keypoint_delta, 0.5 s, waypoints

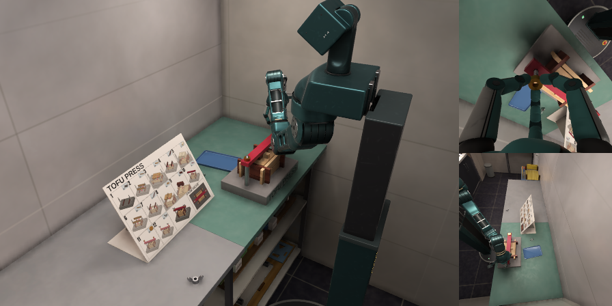R 201 779 1510, 0 100 0, -37 0 -93, 19, tips 0 -18 152, 15 9 151, -16 9 152. Base. Camera 1001, 0 53 85, 100 1 0

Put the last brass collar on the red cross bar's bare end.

R500522499495499486506499514t500515493i480491489m520489489
